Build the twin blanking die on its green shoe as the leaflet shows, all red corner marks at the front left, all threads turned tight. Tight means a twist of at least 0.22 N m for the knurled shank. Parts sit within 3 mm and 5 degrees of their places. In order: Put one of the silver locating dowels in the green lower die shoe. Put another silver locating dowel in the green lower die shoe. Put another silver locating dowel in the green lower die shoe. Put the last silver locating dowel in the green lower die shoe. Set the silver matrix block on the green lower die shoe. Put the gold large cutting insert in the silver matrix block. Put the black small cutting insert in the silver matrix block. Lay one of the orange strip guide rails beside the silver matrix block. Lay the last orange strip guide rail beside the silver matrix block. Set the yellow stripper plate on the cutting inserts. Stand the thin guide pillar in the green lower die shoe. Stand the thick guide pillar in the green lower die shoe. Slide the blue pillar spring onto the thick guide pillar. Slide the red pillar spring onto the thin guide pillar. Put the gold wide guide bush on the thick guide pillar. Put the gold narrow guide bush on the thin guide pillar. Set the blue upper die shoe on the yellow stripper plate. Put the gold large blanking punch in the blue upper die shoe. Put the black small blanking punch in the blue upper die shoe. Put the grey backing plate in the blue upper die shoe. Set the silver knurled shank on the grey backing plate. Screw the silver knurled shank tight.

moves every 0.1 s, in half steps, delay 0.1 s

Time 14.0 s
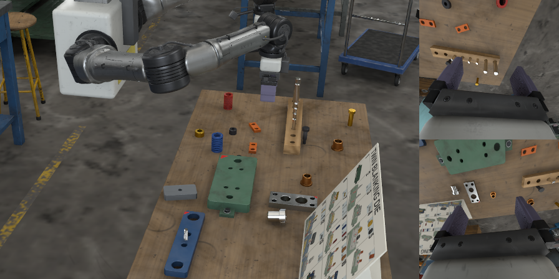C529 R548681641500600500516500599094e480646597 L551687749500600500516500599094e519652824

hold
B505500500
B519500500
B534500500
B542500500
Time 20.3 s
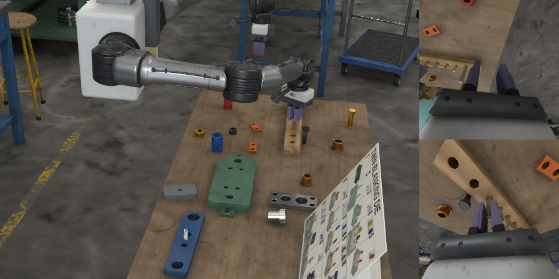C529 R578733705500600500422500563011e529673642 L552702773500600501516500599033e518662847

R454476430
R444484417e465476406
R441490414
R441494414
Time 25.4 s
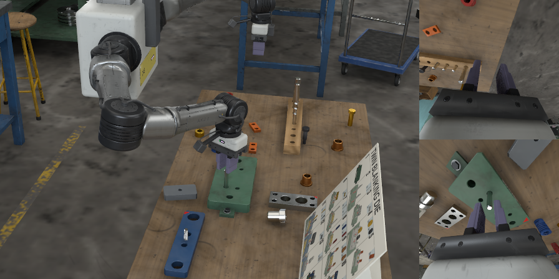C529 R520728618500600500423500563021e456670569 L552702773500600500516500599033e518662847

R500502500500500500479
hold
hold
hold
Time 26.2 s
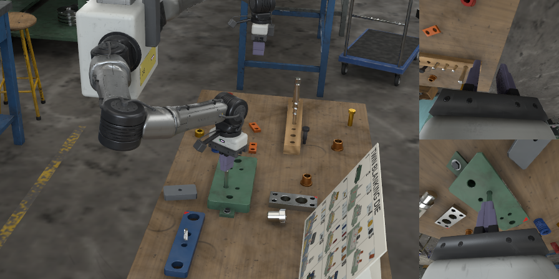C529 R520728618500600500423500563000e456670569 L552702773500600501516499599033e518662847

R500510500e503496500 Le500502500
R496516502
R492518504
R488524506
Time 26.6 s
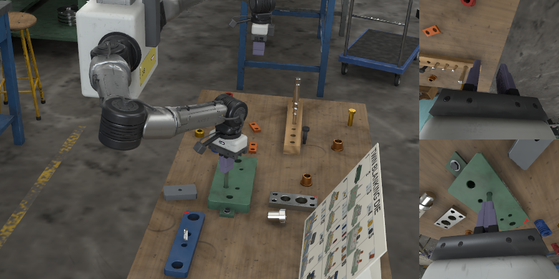C529 R520730618500600500423500563000e456669569 L552702773500600500516500599033e518662847

R487532507
R487540507
R488544506
R485548506
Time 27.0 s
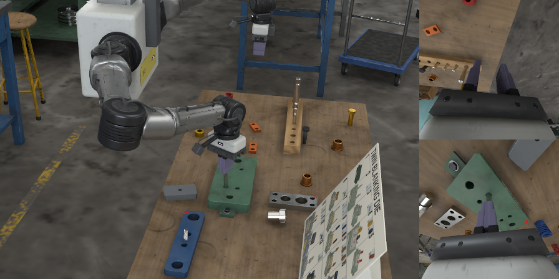C529 R520731619502600500423501563000e455670569 L552702772500600500516500599033e518662847

R481550508
R480546509
hold
hold
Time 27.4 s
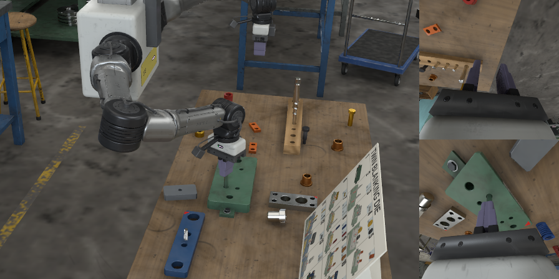C529 R520733619503600499423502563000e455671569 L553702772500600500516500599033e518662847

R489522504
R496506502
R499496502
R502488504500500503528
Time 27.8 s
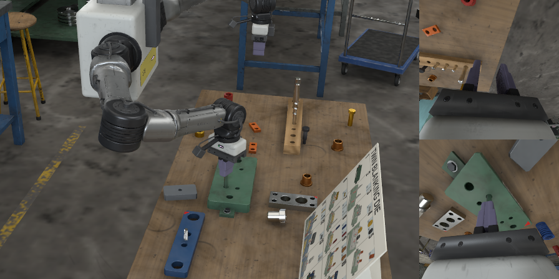C529 R520733619501600500423501563000e456671569 L552702773500600501516499599033e518663847

R520478526500498500500
R537476556e567484518
R551482580500496500500e596482531
R560488592500494500500 Le497496503
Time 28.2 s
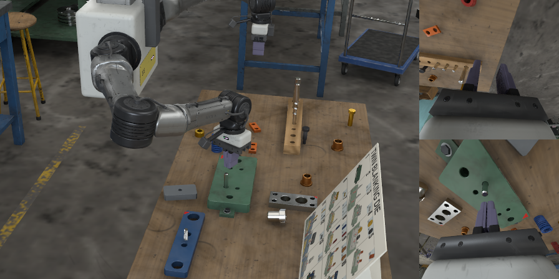C529 R524729626500600500422500563005e463669571 L552702773500600501516499599033e518662847

R562492596500492500500e611492548
R561494597500490500500e607496555
R561502597500490500500e601502560 L500504500
R561498597500492500500e596498566
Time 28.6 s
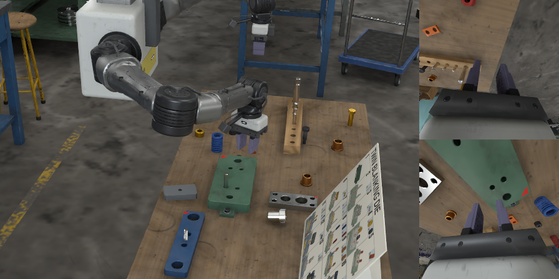C529 R537728646500600499418500557028e486667581 L552702773500600501516499599033e518662847

R561498597500492500500e591498573
R562498596500490500500e582498576
R562500596501490498500e577500583
R562500596501492498500
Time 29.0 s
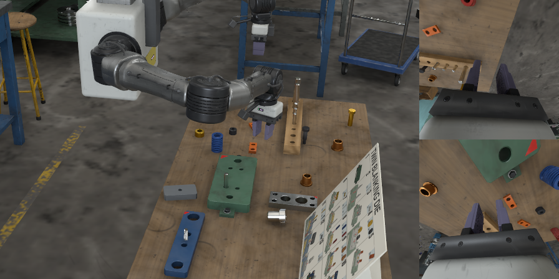C529 R550727667500600499415500552028e505666597 L552702773500600501516499599033e518662847

R562498596500492500500
R561500597500490500500
R561502597501490498500
R560502594501492498500e546506599
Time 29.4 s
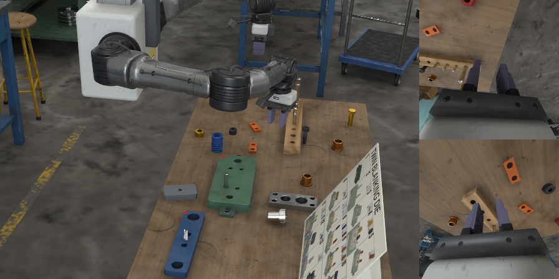C529 R563727687499600499411500546028e519667616 L552702773500600501516499599033e518662847

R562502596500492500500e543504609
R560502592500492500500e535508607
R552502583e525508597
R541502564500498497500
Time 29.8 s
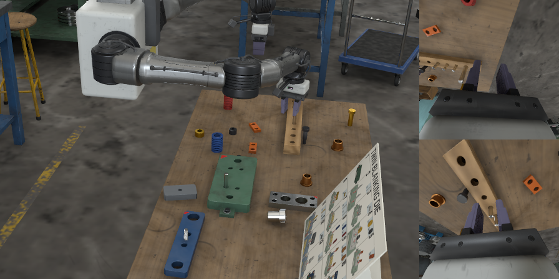C529 R575728707499600500409499541028e528669638 L552702773500600501516499599033e518661847

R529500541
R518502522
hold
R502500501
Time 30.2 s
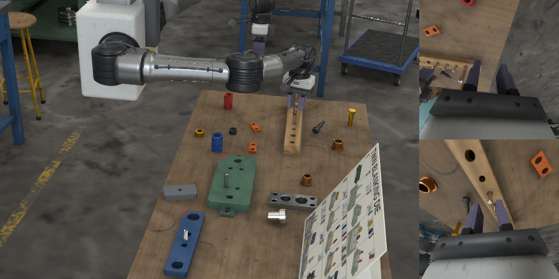C529 R580728715500600499409500541028e530670651 L552702773500600501516499599033e518662847

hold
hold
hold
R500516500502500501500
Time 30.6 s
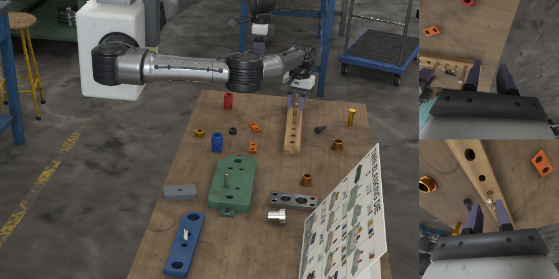C529 R580728715500600499409500541028e531670651 L552702773500600501516499599033e518662847

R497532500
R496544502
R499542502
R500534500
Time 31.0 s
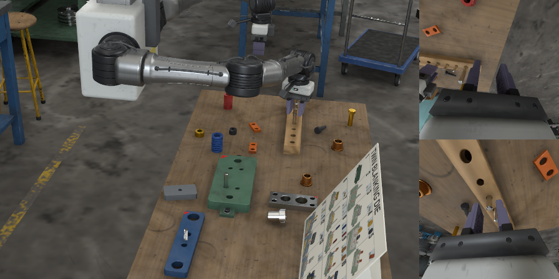C529 R580734715500600500409500541028e530674651 L552702773500600501516500599033e518662847

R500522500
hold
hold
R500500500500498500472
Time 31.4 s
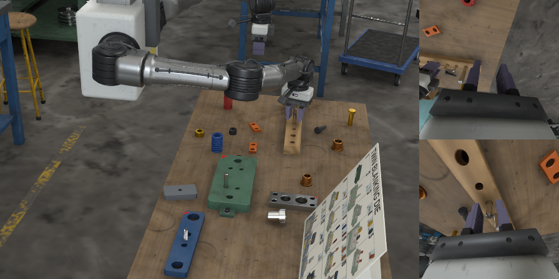C529 R580738715500600500409500541028e530677652 L552702773500600501516499599033e518662847

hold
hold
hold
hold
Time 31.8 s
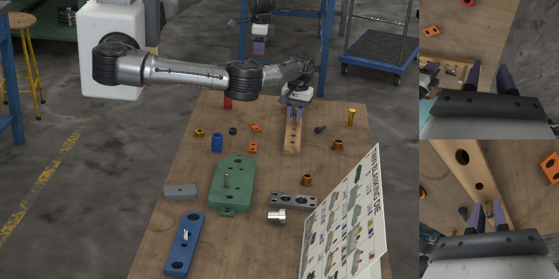C529 R580738715500600500408500540016e530677652 L552702773500600501516499599033e518662847

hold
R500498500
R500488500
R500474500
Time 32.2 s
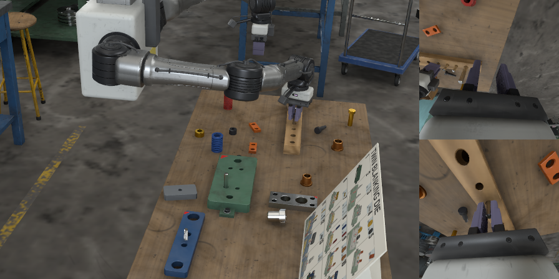C529 R580738715500600500408500540011e530677652 L552702773500600501516499599033e518662847

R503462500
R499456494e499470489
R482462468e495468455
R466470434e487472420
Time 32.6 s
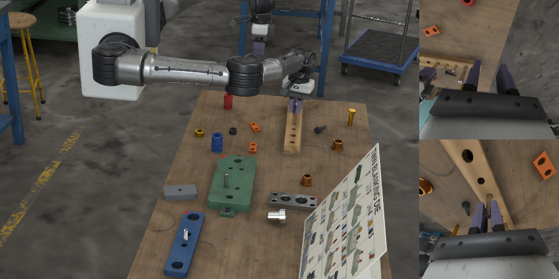C529 R580730714500600500408500540011e530673651 L552702773500600501516499599033e518662847

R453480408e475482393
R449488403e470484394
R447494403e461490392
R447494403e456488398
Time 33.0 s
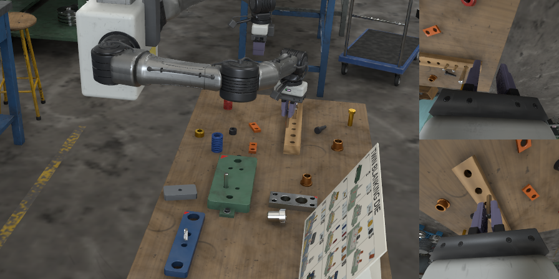C529 R570726696500600500408500540011e526668632 L552702773500600500516500599033e518662847

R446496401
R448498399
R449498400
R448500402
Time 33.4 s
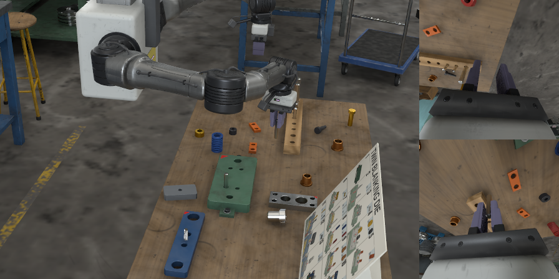C529 R559725676500600500408500540011e516667611 L552702773500600500516500599033e518662847

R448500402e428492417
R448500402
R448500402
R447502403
